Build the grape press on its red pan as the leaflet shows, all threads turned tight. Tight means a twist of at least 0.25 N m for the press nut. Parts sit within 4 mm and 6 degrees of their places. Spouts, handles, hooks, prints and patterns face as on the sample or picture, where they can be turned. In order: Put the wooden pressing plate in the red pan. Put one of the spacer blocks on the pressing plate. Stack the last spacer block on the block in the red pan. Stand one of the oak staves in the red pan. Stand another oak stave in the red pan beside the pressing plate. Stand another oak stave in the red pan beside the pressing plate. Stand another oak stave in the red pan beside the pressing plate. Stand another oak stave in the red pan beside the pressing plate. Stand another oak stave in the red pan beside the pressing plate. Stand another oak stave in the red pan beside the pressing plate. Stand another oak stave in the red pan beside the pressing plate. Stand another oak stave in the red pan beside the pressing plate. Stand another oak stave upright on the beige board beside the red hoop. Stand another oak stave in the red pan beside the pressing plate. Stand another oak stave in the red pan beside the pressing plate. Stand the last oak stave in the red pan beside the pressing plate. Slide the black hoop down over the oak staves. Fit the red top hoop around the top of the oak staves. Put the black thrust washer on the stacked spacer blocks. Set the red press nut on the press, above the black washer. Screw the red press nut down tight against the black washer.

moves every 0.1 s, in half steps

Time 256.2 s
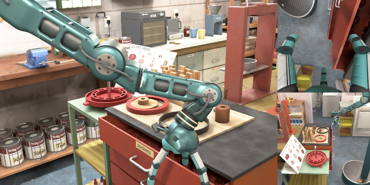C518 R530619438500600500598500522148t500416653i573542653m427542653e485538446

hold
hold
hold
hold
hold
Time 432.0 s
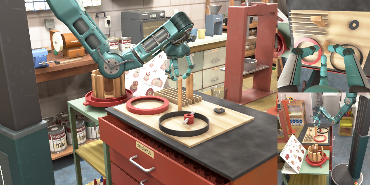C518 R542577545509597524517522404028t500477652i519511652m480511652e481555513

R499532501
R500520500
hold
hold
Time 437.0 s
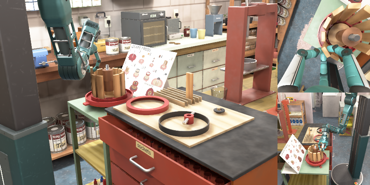C518 R444587626502596526559520422008t500491650i517510652m493504650e442563538

hold
hold
hold
hold
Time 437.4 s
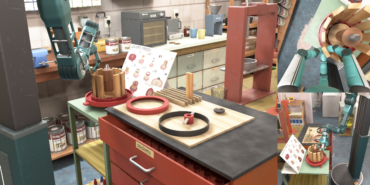C518 R444587626502596526559520422008t500491650i517510652m493504650e442563538

hold
hold
hold
hold
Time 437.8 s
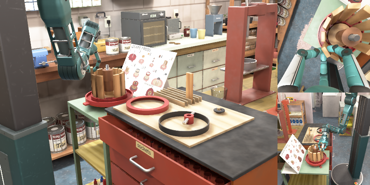C518 R444587626502596526559520422008t500491650i517510652m493504650e442563538

R500502500500504497500
R500506500502508496500
R500510500502508496500
R500510500
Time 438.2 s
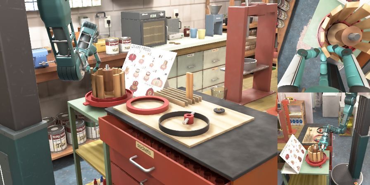C518 R444588626505596527557519420008t500491650i517510652m493504650e441564537

R500510500
R500510500
R500510500
R500510500
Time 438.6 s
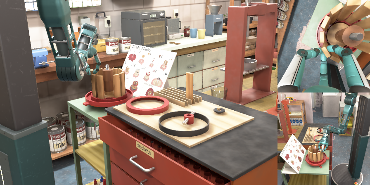C518 R444590626506596527556519419008t500491650i517510652m493504650e440564536

R500512500
R499512499
R499510499
R500508500
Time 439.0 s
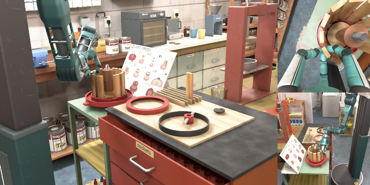C518 R444593626506596527556519419008t500491650i517510652m493504650e440564535

R500506500
hold
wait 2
R500500500t500504497i484491491m509495494
R501502501t500497500i491495495m500500498
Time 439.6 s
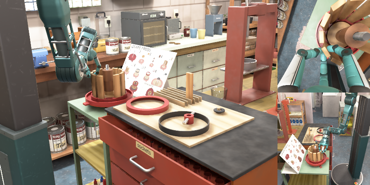C518 R444594626506596527556519419008t500491649i517510652m493504650e440564535

Rt500489502i500500499m491505502
R500500500t500487503i503502500m488507503
Rt500488503m488507503
R500498500t500494502i503502501
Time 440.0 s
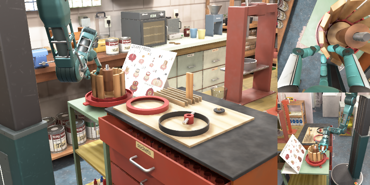C518 R444594626506596527556519419023t500479652i518511652m484509652e440564535

R500482500t500499500i501501500m497502500
R500460500499504501500t500501500m500500501
R501434499497512503500m501499500
R507420496496522504500
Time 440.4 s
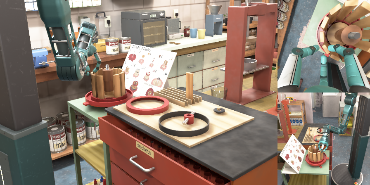C518 R444586626506596526553519417030t500477653i520511652m479512653e441563538

R531432483495528507500
R558456469494532508500
R580480457493534507500
R590492451493534507500
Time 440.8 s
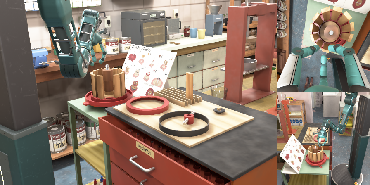C518 R455575620506598521531518407029t500477653i520512652m480512652e444562541

R592498446491534505500
R593500448493534504500
R592500449493532504500
R592498449493532504500
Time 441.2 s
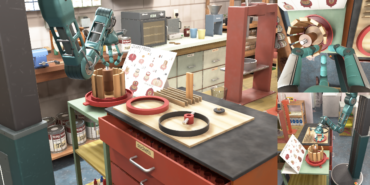C518 R475575608506599514506514401029t500477653i520512652m480512652e449563537

R592498449493534501500
R593500448493534501500
R593498448493534501500
R592498449493534501500
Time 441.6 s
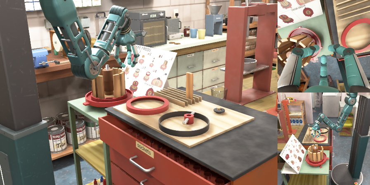C518 R493575598507599509484510402029t500477653i520512652m480512652e456562536

R592498449494534500500
R592498449494534500500
R593498451494532500500
R592498449493532498500
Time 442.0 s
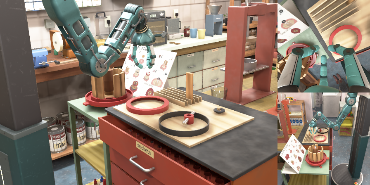C518 R512574587507600503460505408029t500477653i520512652m480512652e464559535

R593498448493534498500
R592498449493534498500
R592498449494534497500
R592498449493532495500
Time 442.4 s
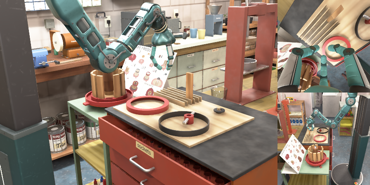C518 R535574574507600496436501423029t500477653i520512652m480512652e474555535

R586498452493530495500
R577498457496528496500
R561500466496524496500
R545500475496518496500
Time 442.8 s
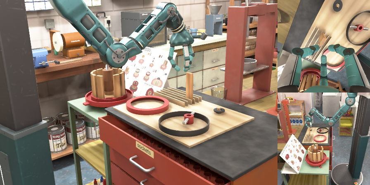C518 R552574565508599490421500438029t500477653i520512652m480512652e482551534

R523498487
R507498496
R500500500500500500500
hold
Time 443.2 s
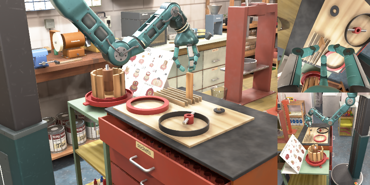C518 R555574563508599489419500441029t500477653i520512652m480512652e484549534

R500502500
R500514500
R499528501
R497536500
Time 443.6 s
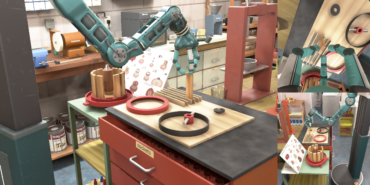C518 R555578563508599489419500441029t500477653i520512652m480512652e483550534

R500532500
R500520500
hold
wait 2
Rt500506500i496498500m504498500
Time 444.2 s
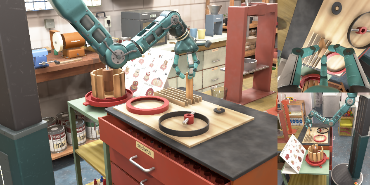C518 R555581563508599489419500441029t500477653i520512652m480512652e481552533

hold
Rt500506500i496498500m504498500
Rt500506500i496498500m504497500
Rt500501500i496498500m505497500
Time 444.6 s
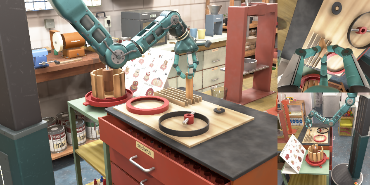C518 R555581563508599489419500441020t500483653i516509653m484509653e481552533

Rt500504498i496498498m504497498
Rt500509495i490494494m510494494
Rt500515492i486492491m514492491
R500490500
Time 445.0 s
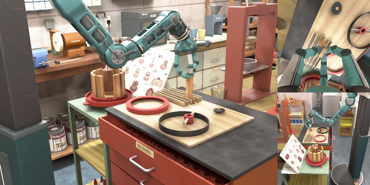C518 R555581563508599489419500441013t500483653i512507651m488507651e481552533

R499474499i490493494m511493494
R496452501500496500500i491494495m509494494
R490432501501488501500i492494496m508494495
R468438510501482501500i492494496m508494495
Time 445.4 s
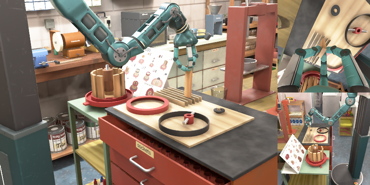C518 R554574563509599489421500439011t500483653i511506650m489506650e484550534

R432468524501476501500i493494496m507494496
R405496535501472501500i493493495m507493495
R396504537501472501500i493493495m507493495
R396504537501472501500i494493495m507493495
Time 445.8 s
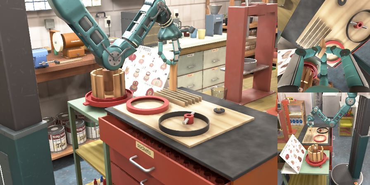C518 R536568570510599493435501424011t500483653i511506650m489506650e476554535

R399504538503472503500i494493496m506492496
R401506536503472503500i494492496m506492496
R401506536501472501500t500516492i495492496m506492496
R399506538501472501500i495492496m506492495
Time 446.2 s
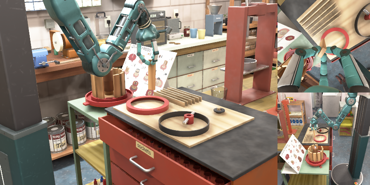C518 R515569578511599496452502412011t500483653i511506650m489506650e464560535

R398506539501472501500i495491496m505491495
R399504538501472501500i495491496m505491496
R401504536503472500500i495491496m505491496
R401504536503472500500i496491496m505491496
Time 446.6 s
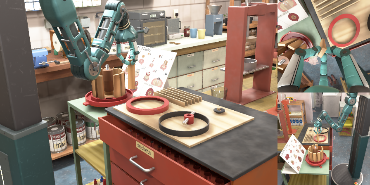C518 R496570585512599499469503405011t500483653i511506650m489506650e454563534

R401506536501472499500i496491496m504491496
R405512541501472499500i496491496m504491496
R413524550501470499500i497491496m504491496
R435540559501470499500i497491496m504491496
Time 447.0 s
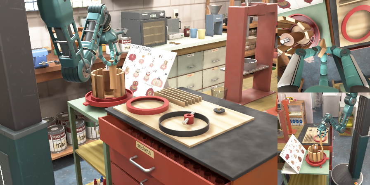C518 R475572594513599503490504401011t500483653i511506650m489506650e446564533

R463556566501472499500i497491497m503491497
R486560556503478500500t500517491i497491497m503491496
R497550535503486500500i498490497m503491497
R501532516i498490497m503490497
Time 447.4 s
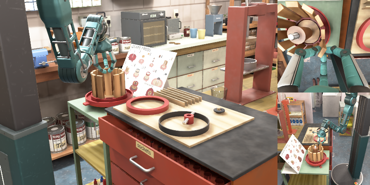C518 R467584606514599506509505400012t500483653i511506650m489506650e443565533

R501514504501498501500i498490497m502490497
Ri498490497m503490496
Ri498490497m503490496
Ri498490497m503490497
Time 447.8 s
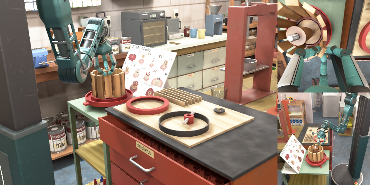C518 R467587607513599507510505401012t500483653i511506650m489506650e443565532

Ri498490497m502490497
Ri498490497m502490497
Ri498490497m503490497
Ri498490497m503490497
R500500500i498490497m503490497
Ri498490497m502490496
